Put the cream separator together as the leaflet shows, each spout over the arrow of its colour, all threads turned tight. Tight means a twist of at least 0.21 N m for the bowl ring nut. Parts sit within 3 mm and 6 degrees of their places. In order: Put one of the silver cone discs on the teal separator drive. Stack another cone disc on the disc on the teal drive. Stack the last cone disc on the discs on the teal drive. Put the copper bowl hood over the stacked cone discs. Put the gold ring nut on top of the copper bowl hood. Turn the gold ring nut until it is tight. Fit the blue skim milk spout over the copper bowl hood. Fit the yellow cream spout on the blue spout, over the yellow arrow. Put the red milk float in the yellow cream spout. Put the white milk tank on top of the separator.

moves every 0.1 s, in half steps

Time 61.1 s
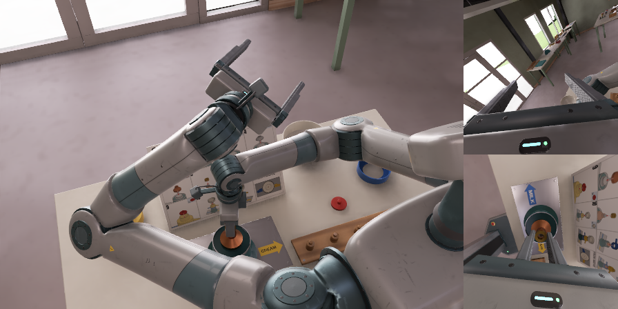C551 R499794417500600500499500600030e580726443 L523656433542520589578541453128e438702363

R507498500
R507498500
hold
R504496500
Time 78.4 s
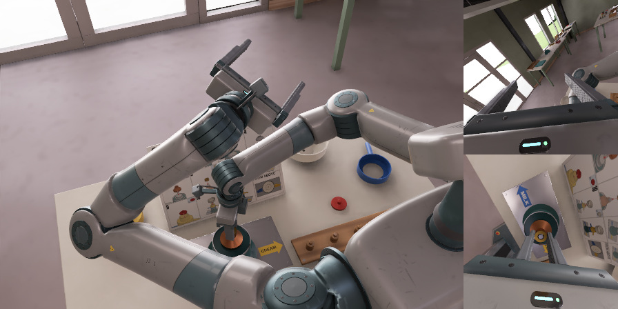C551 R499799417501600500521500598031e575708448 L523656433542520589578541453128e438702363

R503498501500546500500e499504498
R503498501500590500500
R503498501502624499500
R503498501502636499500
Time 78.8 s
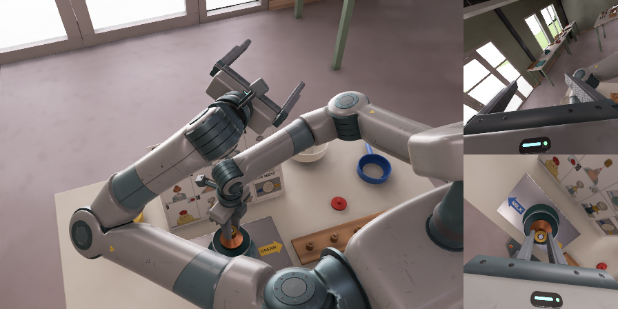C551 R499799417501600500564500577031e576710448 L523656433542521589578541453128e438702363

R503498501502640499500
R503498501502640499500
R503498501502640499500e505524492
R503498501502642499500
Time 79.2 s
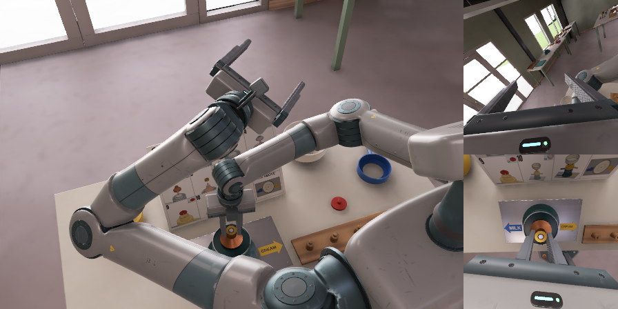C551 R499799417500600499600500506031e577715447 L523656433542521588578541453128e438702363

R504498502502642499500
R505498501502640499500
R505498501501640497500
R505498501501640497500
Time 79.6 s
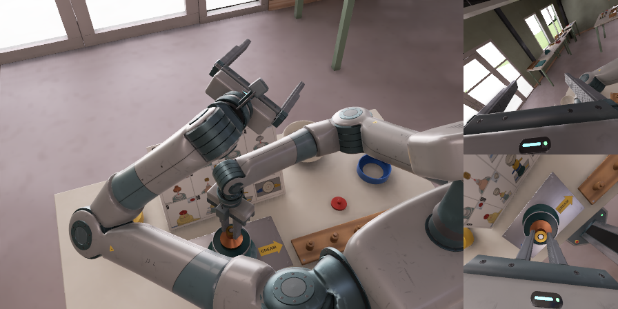C551 R499799417499600500573500431031e579720446 L523656433542520589578541453128e438702363

R505498501501640497500
R504498500501640497500e502534480
R504498500501640497500
R504498500501640497500
